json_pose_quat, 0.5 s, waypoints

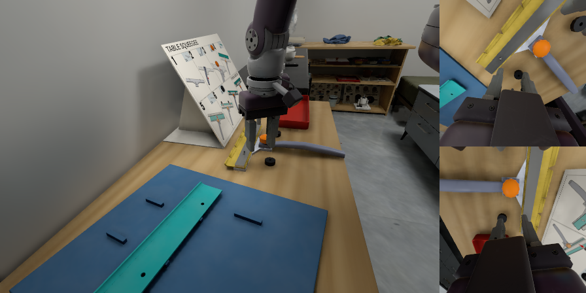R 419 -181 58, 0 0 -100, 94 35 0, 38. L 395 -41 56, 0 -1 -100, -74 -67 0, 41. Base. Camera 261 425 314, 40 -78 -48, -90 -44 -4
{"right": {"position": [0.419, -0.181, 0.058], "rotation": [0.002, -0.569, -0.823, 0.002], "gripper": 0.038}, "left": {"position": [0.395, -0.041, 0.056], "rotation": [0.001, 0.913, -0.407, 0.003], "gripper": 0.041}, "base": [0.000, 0.000, 0.000]}

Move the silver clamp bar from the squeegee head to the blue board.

{"right": {"position": [0.462, -0.153, 0.057], "rotation": [0.001, -0.652, -0.758, 0.002], "gripper": 0.060}, "left": {"position": [0.435, -0.039, 0.057], "rotation": [-0.001, 0.759, -0.651, 0.007]}}
